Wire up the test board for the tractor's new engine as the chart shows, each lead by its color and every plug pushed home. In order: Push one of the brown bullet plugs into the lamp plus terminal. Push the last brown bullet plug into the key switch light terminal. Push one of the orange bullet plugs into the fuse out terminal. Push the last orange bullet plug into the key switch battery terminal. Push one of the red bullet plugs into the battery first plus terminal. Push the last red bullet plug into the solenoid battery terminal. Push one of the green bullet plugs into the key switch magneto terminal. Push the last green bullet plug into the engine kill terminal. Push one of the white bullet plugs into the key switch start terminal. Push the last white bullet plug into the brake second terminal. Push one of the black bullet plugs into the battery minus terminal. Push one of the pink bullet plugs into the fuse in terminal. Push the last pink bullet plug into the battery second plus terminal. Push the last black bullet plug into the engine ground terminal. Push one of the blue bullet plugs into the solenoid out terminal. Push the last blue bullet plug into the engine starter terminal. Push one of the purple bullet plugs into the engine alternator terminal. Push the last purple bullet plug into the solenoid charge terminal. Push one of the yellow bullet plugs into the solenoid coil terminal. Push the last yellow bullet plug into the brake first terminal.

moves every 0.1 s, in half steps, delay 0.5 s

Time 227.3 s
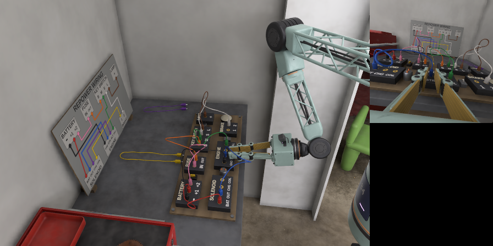C538 R543742504404519519519500598023e594636558

R491440523512488486500
R488448534516486486500
R486452536518486484500
R488456532518488482500
R485458528518488480500
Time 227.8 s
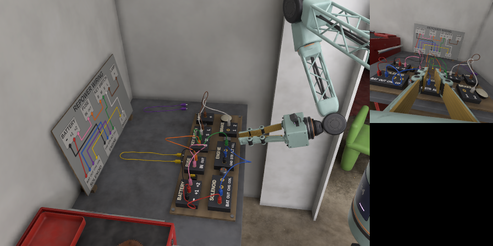C538 R550720502405528515514496599023e609610563

R485460526517488478500
R486462518517490474500
R487464510517490472500
R489466507515490472500
R487470508515488470500
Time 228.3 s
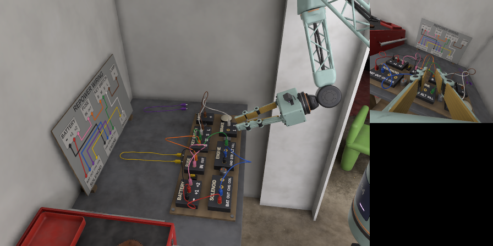C538 R547707511409540509500479598029e608571555

R483472508516488468500
R479474513518490466500
R463480545522492463500
R440486584526494463500
R426490606524498465500
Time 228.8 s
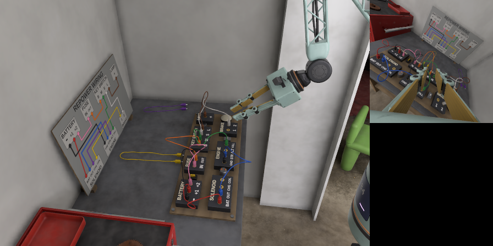C538 R544697515419559507483466593029e602535536

R423492612520502469500
R423496612519506474500
R421498612517508478500
R421500610516512480500
R421500610514514482500
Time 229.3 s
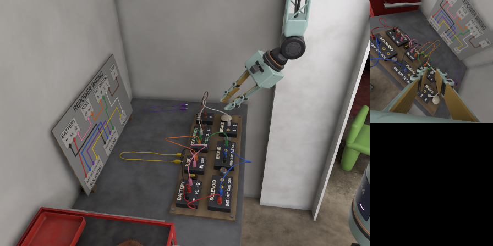C538 R533692528439578513463458583029e593509509

R421502610514514482500
R421502612512514482500
R422504608508516485500
R427500614505516487500
R432502617503520488500
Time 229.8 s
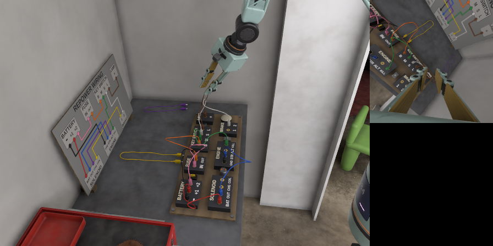C538 R513691558459587525457457579029e580509499

R438524606502522486500
R443540596504522485500
R457554580500524486500
R467564560498524486500
R473570546496522486500
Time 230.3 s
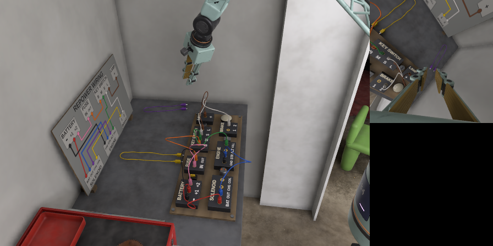C538 R493693585477591533461460583029e565523502

R482574534495520489500
R487576526495520489500
R490578519493518491500
R492576513491516493500
R497572512491516493500
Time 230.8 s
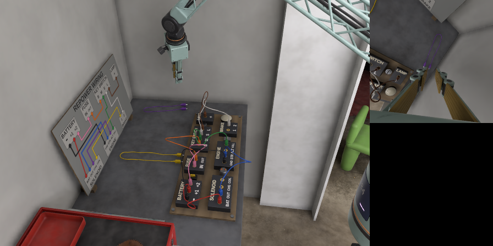C538 R480705604498596529474471592029e551551511

R499572510491514495500
R497572506492512497500
R500570504494512497500
R500566502496508498500
R502558502498504500500
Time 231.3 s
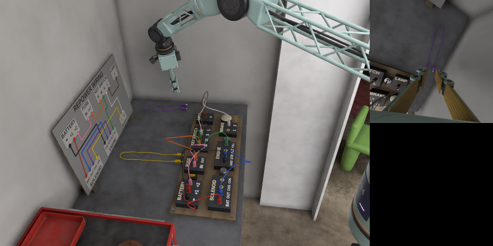C538 R477723609513598517489484598029e542586519

R502532502
R500512502
hold
R500502502
hold
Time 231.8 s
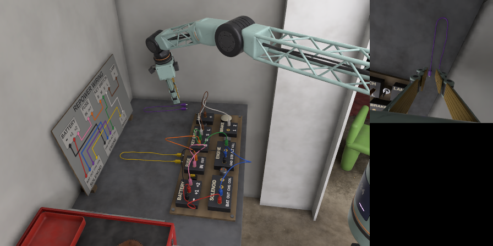C538 R476740610518598508498492600029e540620523

hold
R514508500
R526520499
R530534500500500502500
R526542501
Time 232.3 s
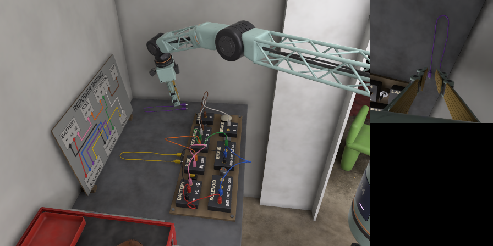C538 R476742610517598508499492600029e541625523

R516538500
R506530499
R500516500
hold
hold
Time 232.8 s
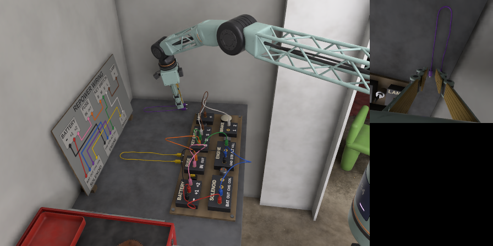C538 R481748610517598508499492600029e542620524

R500502500500500500471
hold
hold
hold
hold
hold
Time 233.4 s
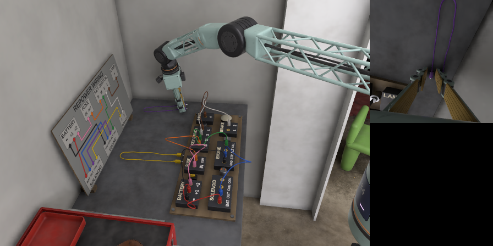C538 R483753610517598508499492600029e543622525

hold
hold
R500470500
R500440500502498502500
R498418498506494503500
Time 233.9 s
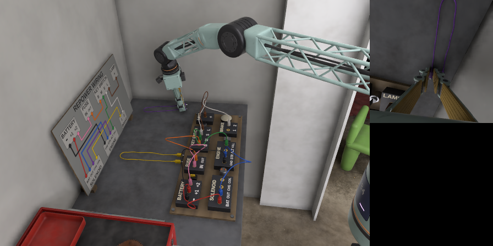C538 R483753611517598508499492600013e543622525

R500422498509492505500
R500424498509492505500
R497424492511490507500
R493428489513486510500
R492428481516484512500
R488428469516482516500
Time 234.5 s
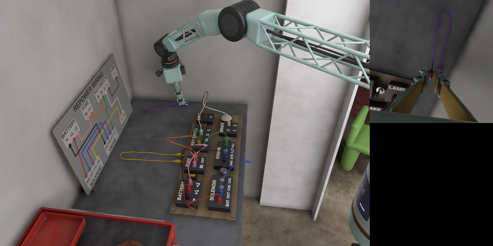C538 R483741610514598513496488599013e543607525

R485432458514478518500
R480436438513474521500
R476444420511472523500
R474454398507472525500
R476468384503472524500
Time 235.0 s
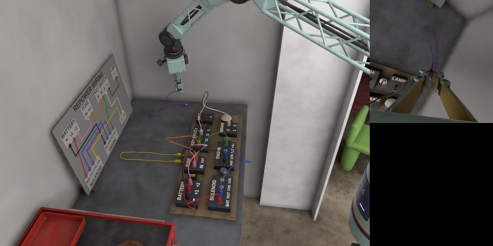C538 R481721607501596528485473595013e546572518

R485482377499472522500
R496494370497476523500
R516508351493478523500
R529504359491480523500
R551504375484482520500
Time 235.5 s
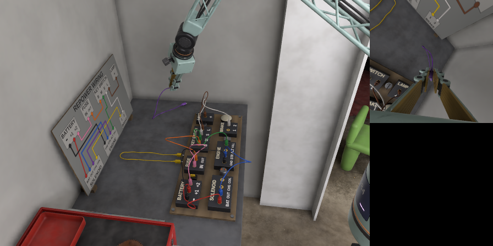C538 R474705585472589537471456585013e552541505

R572504393478488521500
R587504405476490521500
R601504415477494523500
R608506426475498523500
R613508436473502523500
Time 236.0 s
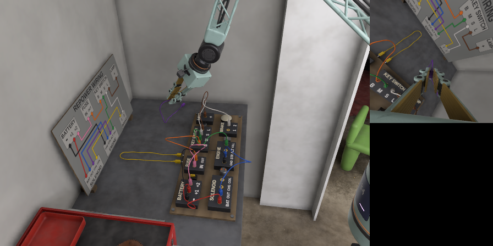C538 R478702551448581527463450578013e556527496

R612516446469508528500
R611522454468514532500
R599528466468516536500
R572532479472514536500
R551536490476514533500
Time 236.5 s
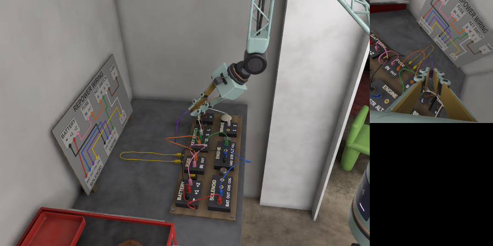C538 R504702527432572513471457586013e568523505

R542538495478514531500
R534542498481514528500
R526548501485514528500
R520552502487512528500
R516556502489512527500
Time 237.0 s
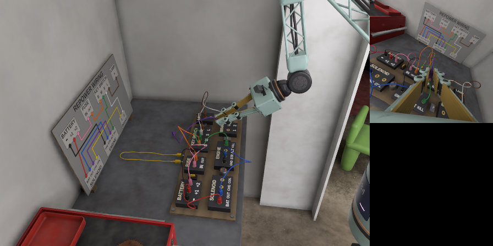C538 R529707516415552508495476597013e584545533

R510560503491512525500
R508564501492510521500
R506562499496508515500
R504554500497506510500
R500532500
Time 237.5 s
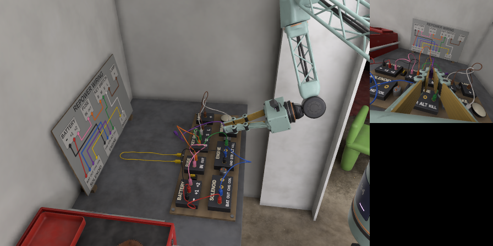C538 R536717514406531513511493599013e594582553

hold
hold
hold
hold
hold
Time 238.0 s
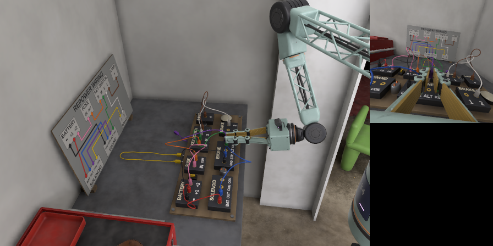C538 R537732514403516518518501598013e596617559

R502514500
R502528500
R500532500
R500528500
R502524500
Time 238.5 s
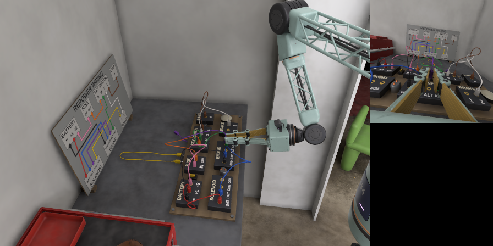C538 R537732514403517518518500598013e596619559

R500522500
R500518500
R500514500
R500512500
R500512500
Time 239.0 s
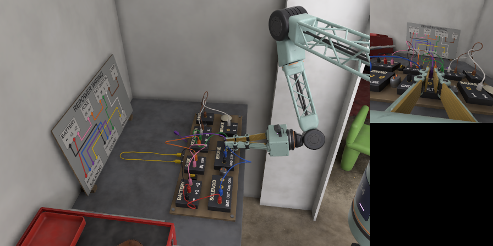C538 R538739514403517518518500598013e596625559

R500514500500500496500
R500518500
R500518500499500494500
R500516500
hold
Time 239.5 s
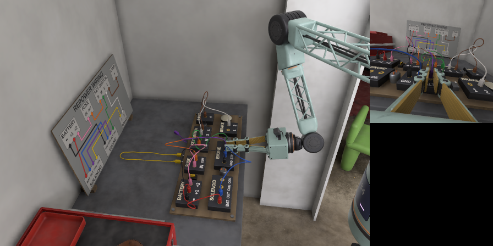C538 R538743514403517518518500598013e596630559

hold
R500510500
R500506500
hold
R500506500500500496500
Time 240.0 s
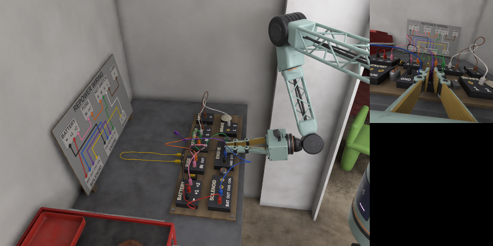C538 R538745514403517518518500598013e596631559

hold
hold
R500500500500500500500
hold
hold
hold
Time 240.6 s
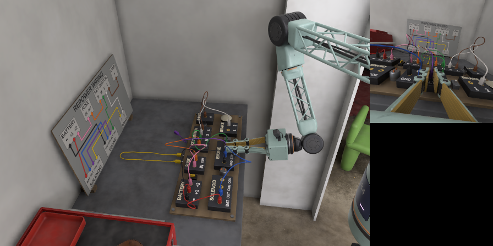C538 R538745514403518518518500598013e596631559

R500500500500500500510
hold
hold
hold
R510498499500500498500
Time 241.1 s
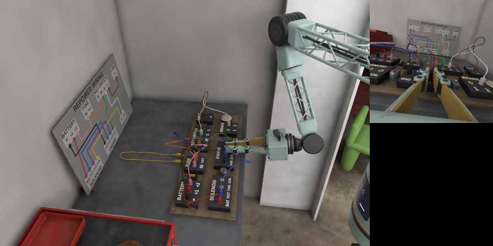C538 R538745514403517518518500598013e596631559

R534490494
R551468490500500498500
R549428490502498496500
R534402494505496493500
R516404498511492489500
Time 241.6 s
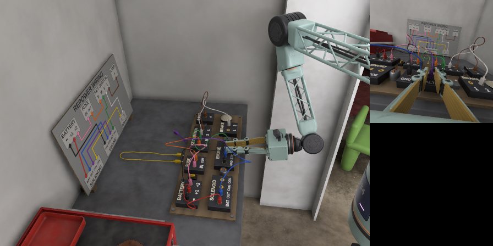C538 R538745514403518518518500598023e596631559

R502414500514488486500
R494420501518486486506
R494430501522484483500
R492440501526482481500
R490446503530480478500
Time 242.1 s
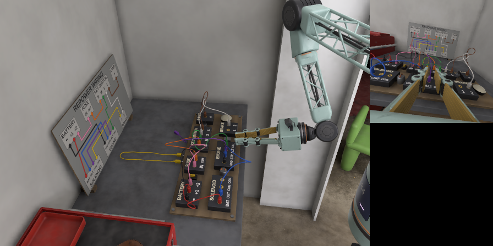C538 R549729512404523518518496598023e609618564

R487452506533478476500
R483458506535476474500
R475464509537474473500
R464470516541470473500
R450476522545468470500
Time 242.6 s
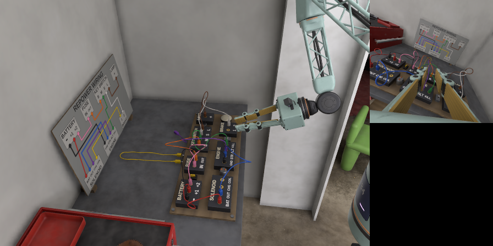C538 R547709512407536512502473596029e609580558

R429484529550464468500
R408490535552462467500
R392494543551462470500
R385498548551466472500
R381502549547468474500
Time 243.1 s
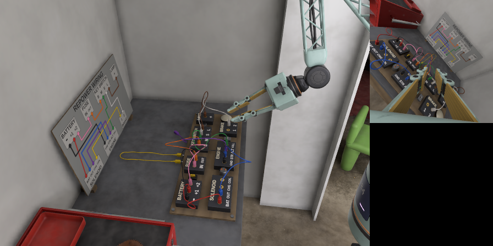C538 R540700516416553506470444577029e601543540

R381504547543472475500
R381502549544474477500
R381506547541474475500
R381516549541474471500
R390528543540474467500
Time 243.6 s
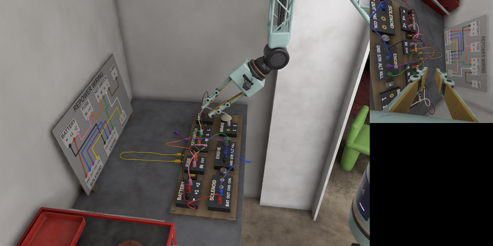C538 R513698527430571506433431527029e581521514

R415542530534474466500
R440554521526476465500
R460562517520480467500
R475566511515484472500
R483566512509488475500
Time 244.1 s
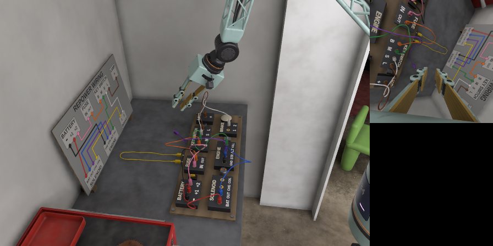C538 R481701540446582516416448482029e562521497

R486564518505490477500
R489580511503488475500
R493600507503486475500
R497594506504490481500
R498572504503494492500
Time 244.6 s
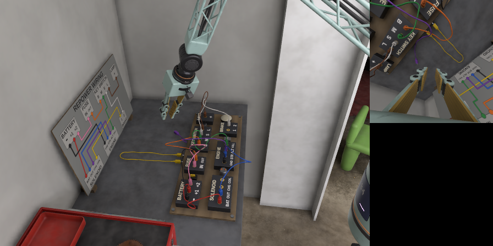C538 R470717543468592523412481456029e544534490

R500538500502498498500
hold
hold
hold
R512504515
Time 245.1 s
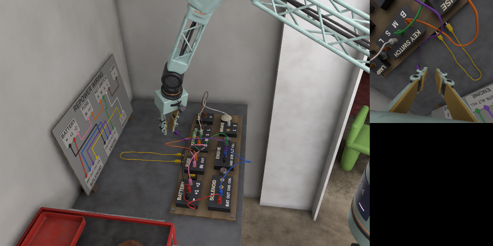C538 R468740545485596523415500447029e532555491

R521508528500498500500
R531514539498494500500
R536520544496490498500
R533530542496488498500
R528536535496490498500
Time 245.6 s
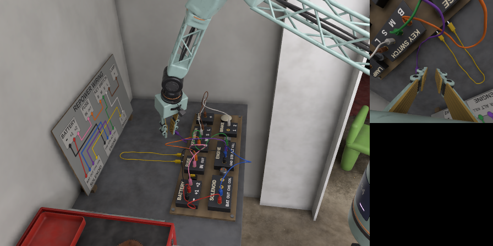C538 R468743545486596523416500446029e530560492

R516536518498494498500
R507526509
R500514502
hold
hold
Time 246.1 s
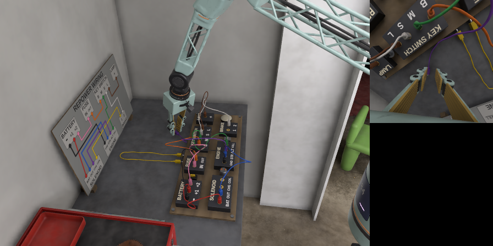C538 R477749556485597519420500440029e535563501

R500502498500500500471
hold
hold
R500500500
hold
